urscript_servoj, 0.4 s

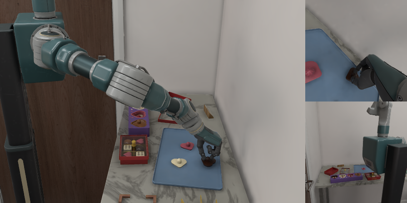R joints 85 59 -119 96 -143 42 -99, 575 -298 32, 0 -2 -100, 98 -17 0, 4, tips 15 32 124, 16 60 125, 6 43 72, -10 40 63, -21 39 57. Torso joints 811. Base. Camera 97 -1210 716, 25 87 -42, 96 -27 1
servoj([1.4841, 1.0224, -2.0822, 1.6802, -2.4950, 0.7298, -1.7260])
rq_move(244)
set_thumb([0.015, 0.032, 0.124])
set_index([0.016, 0.060, 0.125])
set_middle([0.006, 0.043, 0.072])
set_ring([-0.010, 0.040, 0.063])
set_little([-0.021, 0.039, 0.057])
set_torso([0.811])
set_base([0.000, 0.000, 0.0000])

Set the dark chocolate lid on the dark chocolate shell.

servoj([1.5945, 1.0535, -2.0889, 1.7921, -2.4013, 0.7738, -1.8476])
rq_move(254)
set_thumb([0.016, 0.039, 0.122])
set_index([0.017, 0.054, 0.124])
set_middle([0.007, 0.043, 0.068])
set_ring([-0.010, 0.040, 0.060])
set_little([-0.020, 0.040, 0.055])
set_base([0.000, 0.000, 0.0001])
